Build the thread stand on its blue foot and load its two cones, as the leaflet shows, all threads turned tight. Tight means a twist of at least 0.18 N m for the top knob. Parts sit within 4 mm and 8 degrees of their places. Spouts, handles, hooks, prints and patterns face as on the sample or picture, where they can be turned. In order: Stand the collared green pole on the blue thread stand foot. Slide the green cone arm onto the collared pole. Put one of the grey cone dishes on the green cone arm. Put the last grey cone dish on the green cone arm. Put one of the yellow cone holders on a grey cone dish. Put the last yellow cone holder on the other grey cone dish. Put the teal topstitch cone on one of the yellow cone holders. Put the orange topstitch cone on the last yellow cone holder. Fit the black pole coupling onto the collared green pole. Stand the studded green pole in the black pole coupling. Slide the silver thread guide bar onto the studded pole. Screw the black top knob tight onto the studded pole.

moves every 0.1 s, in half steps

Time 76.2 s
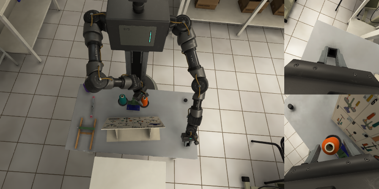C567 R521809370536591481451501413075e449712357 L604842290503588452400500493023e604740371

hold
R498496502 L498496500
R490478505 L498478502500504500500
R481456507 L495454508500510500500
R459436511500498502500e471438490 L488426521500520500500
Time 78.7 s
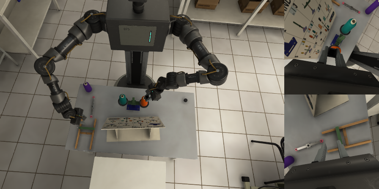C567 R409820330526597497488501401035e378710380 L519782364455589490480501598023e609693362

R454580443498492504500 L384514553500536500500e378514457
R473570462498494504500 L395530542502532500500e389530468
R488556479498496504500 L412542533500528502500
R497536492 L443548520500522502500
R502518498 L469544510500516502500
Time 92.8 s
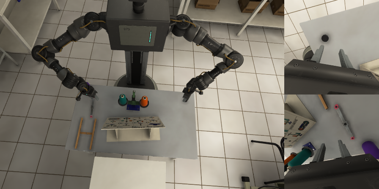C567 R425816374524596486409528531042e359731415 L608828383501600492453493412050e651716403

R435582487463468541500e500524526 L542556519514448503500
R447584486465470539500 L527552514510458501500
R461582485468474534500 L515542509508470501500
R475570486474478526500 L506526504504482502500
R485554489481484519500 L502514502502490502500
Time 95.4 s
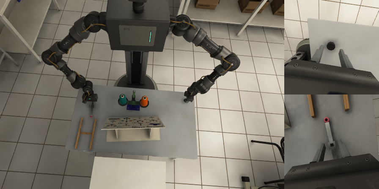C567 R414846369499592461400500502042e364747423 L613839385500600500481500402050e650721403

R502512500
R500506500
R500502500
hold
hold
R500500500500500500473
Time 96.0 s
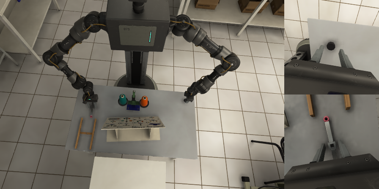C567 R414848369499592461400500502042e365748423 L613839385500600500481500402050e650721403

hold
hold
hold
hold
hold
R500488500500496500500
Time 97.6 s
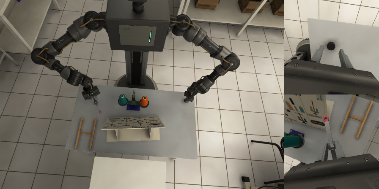C567 R433801361519592466414499449023e361728408 L613839385500600500481500402050e650721403

R587406477502454500500e543464411
R593410481502454500500e553450404
R599414487502454500500e561426399
R606418494502454500500e569414401
R608426502500456500500e573418410
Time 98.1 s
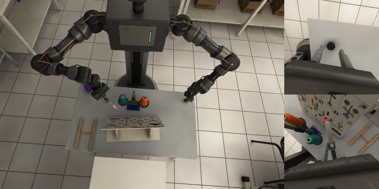C567 R454781358530592476437500422023e375713384 L613839385500600500481500402050e650721403

R611432510500456500500e580434420
R611436516500456500500e591430427
R614444524502458500500e599432430
R615452532502460500500
R609464540502462500500
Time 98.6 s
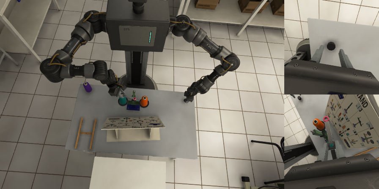C567 R485766363536593490473500404023e398697366 L613839385500600500481500402050e650722403

R602470545500466498500
R582488544500474498500
R559502538500482500500
R536510525500488500500
R517510513
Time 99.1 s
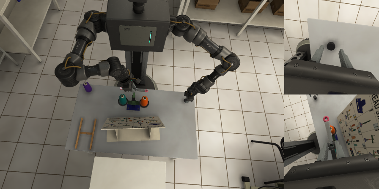C567 R502764372537593497491500400023e417695359 L613839385500600500481500402050e650722403

R506508504
hold
R498500500500498500500
hold
hold
hold
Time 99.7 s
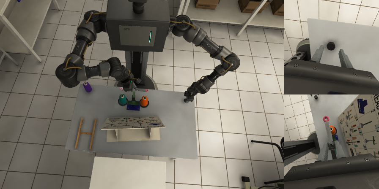C567 R502765372537593497492500400023e418696358 L613839385500600500481500402050e650722403

R500504500 L500510502
R498508502 L500522502
R498510502 L500530502
R498510502 L498532502
R500512500 L500526502
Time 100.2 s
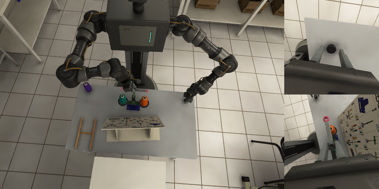C567 R502767372537593497492500400023e418697358 L613845386500600500481500402050e648725402

R500514500 L500520502
R498516500 L500512502
R498518502
R498518502 L500502500
R500516500
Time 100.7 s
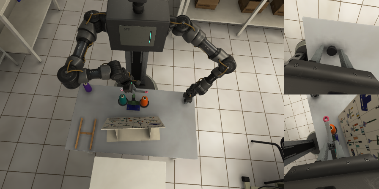C567 R502772373537593497492500400023e418701359 L613847386500600500481500402050e647727402

R500512500
R500508500
hold
hold
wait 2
R500502500500500500519 L500500500500502500474
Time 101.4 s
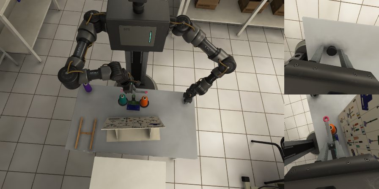C567 R502773373537593497492500400023e418703359 L613847386500600500481500402050e647727401

hold
hold
hold
hold
hold
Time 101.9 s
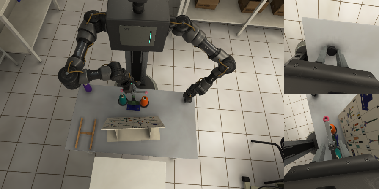C567 R502773372537593497492500400042e418703359 L613847386500600500480500402030e647727401

R496488500 L498486500e500488494
R490468499500500496500 L498464498500498500500
R479448488499500488500 L493436490
R468438468499500480500 L487414483502498500500
R456446443498500470500e373506550 L476396470502496500500
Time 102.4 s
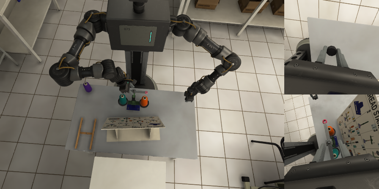C567 R498763368546589496492500400042e408699361 L611834383500600500481500402030e650720402

R444470420497500462500e361536569 L463388457
R435506413497500458500e358570587 L452390445500496500500
R432536425497500454500e379586595 L443396440502496500500
R434558455497500454500e395594604 L437402439502496500500
R437576491497500454500e412596611 L429406437502496500500
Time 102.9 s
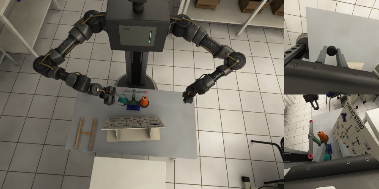C567 R482769352575566495493501400042e377715382 L598808370499600500485500401030e647707393

R446582530497500454500e426590616 L421412440500496500500
R454578560495502454500e440576613 L415416442500496500500
R466568577495502458500 L408420447500496500500
R476556582497500462500 L402424453500496500500
R485540571498500470500 L397430460500496502500e417444434
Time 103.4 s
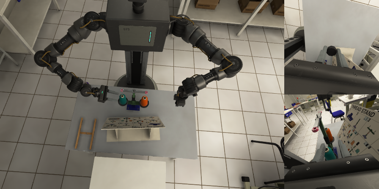C567 R473785366592538493492500400042e363733408 L578789357499600500488500401030e631696375

R490530557498500478500 L393436466502494502500e403432437
R495518540499500486500 L388438474e399434443
R498510522 L385442485500496500500e398448452
R499502510 L379444497500496502500e395440462
R500502504500500500500 L380450509500496502500e389444468
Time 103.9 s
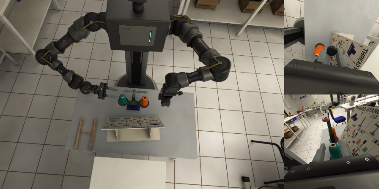C567 R471789375596528493492500400042e361736416 L550773352499600501492501400030e605680362

L379456519500496502500e388458474
L378460529500496502500e390470480
R500500500 L381468541500496500500
L381472551500496500500
L390482558500496502500
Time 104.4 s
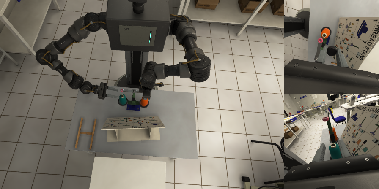C567 R471789375596528493492500400042e361737416 L516764361499600500496500400030e577672357

L402490559
L422498556500498502500
L443506546
L466512531
L485512515
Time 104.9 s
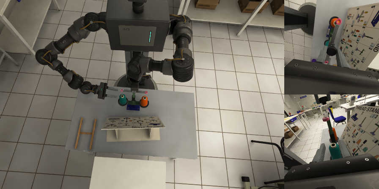C567 R471789375596528493492500400042e361737416 L501764373498600500498500400030e558673357

L494508504
hold
L502500500500498500500
hold
hold
hold
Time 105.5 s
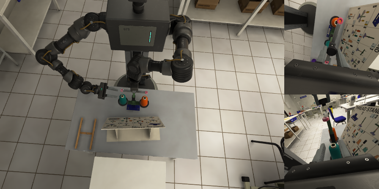C567 R471789375596528493492500400042e361737416 L501765373498600500499500400030e557674357

L500504500500500498500
L502510500
L502512500500500496500
L502510498
L500510500
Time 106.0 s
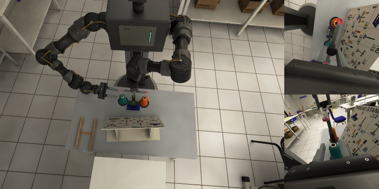C567 R471789375596528493492500400042e361737416 L501767373500600500499500400030e555675357

L500512500
L500514500e494504500
L500512500
L500508500
hold
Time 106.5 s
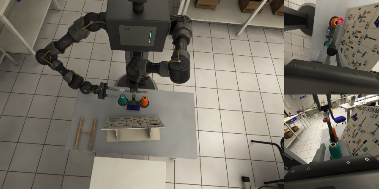C567 R471789375596528493492500400042e361737416 L501770373500600500499500400030e554676357

L500504500
hold
hold
L502504500
hold
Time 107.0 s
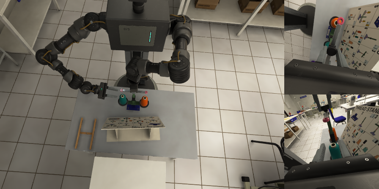C567 R471789375596528493492500400042e361737416 L501770373500600500499500400030e554676357

hold
hold
R520498499 L500504500500528500500
R540498495 L500504500500558500500
R566498493 L500504500500588500500
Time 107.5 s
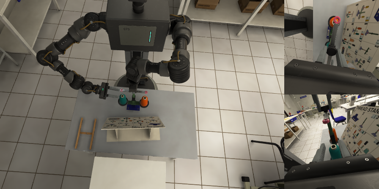C567 R475789375596527493492500400042e363738414 L500770373500600500480500402030e554676357

R576502492 L500504498500606500500
R576502494 L500504500500616500500e492484505
R566504495 L500504500500618500500
R556506496 L500504500500618500500
R554508496 L498504500500620500500e492484507
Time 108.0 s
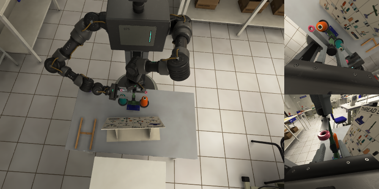C567 R492790373596527493493500400042e373747406 L500770372500600500408500460030e553672358

R550506496 L498504500500618500500
R546506497 L500504502500620500500
R534504497 L500504502502618500500e490484507
R524504498500500500460 L500504502500620500500
R510502499500500500460 L498504500500620500500
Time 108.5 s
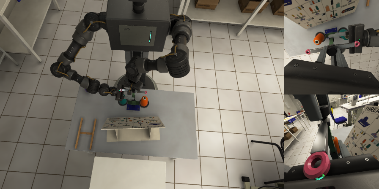C567 R502791373596528493492500400038e380752402 L500770373500600500417500556030e550667360

R504500500500500500462 L498504502500620500500
L500504502500618500500e489482509
L500504502500618500500
L500504502500620500500
L500504502500620500500
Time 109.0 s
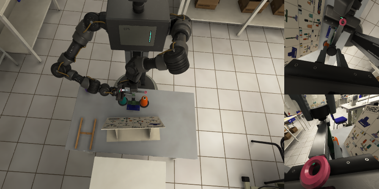C567 R502791373596527493492500400015e381752402 L500770373500600500505500600030e548663362

L502504502500618500500e489484511
L502504502500618500500
L502504502500618500500
L500504502500620500500
L502504500500620500500e485482511
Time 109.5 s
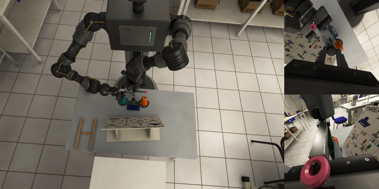C567 R503791373596528493493500400015e381752402 L500770373500600500587500549030e546659365

L502504500500616500500
L502504502500602500500
L502504502500580500500
L500504502500548500500
hold
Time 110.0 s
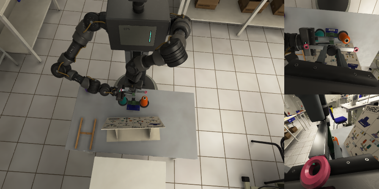C567 R503791373596528493492500400015e381752402 L500770373500600500597500475030e544656367

hold
hold
L500500500
hold
hold
hold
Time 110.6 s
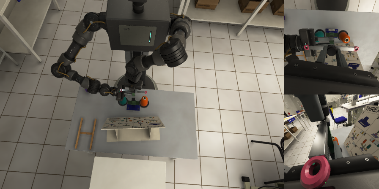C567 R502791372596528493492500400015e381752402 L500770373500600501596500473030e544656367

L500502502500496500510
L502504502500488500500
L502504502500464502500
L502504502500436502500
L500500500500410500500
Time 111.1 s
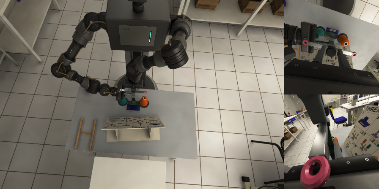C567 R502791372596528493492500400015e381752402 L500771373499600501600501505040e545658366

L500500500500394500500
L500500500500388500500e509514491
L500500500500386500500
L500500502500386500500
L500500502500386500500
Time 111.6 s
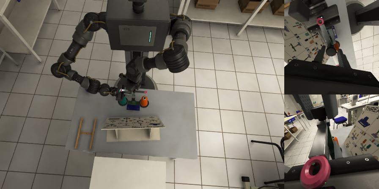C567 R502791372596528493492500400015e381752402 L500771373499600500552500585040e548662363

L502498500500386500500e506512494
L500498500500388500500
L500500500500386500500
L500500502500388500500
L502500500500386500500e508516493
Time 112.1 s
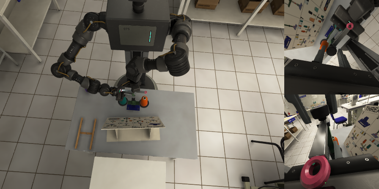C567 R502791372596528493492500400015e381752402 L500770373499600500458500591040e550666361

L502500500500386500500
L500500500502386500500
L500500502502388500500e502514496
L500500502500386500500
L500500500500386500500
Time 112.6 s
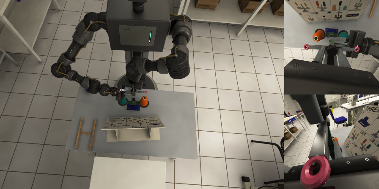C567 R502791372596528493492500400015e381752402 L500770373499600500403500525040e551669360

L500500500500386500500
L500500500500386500500
L500500502500386500500e504512496
L500500502502386500500
L500500500502386500500
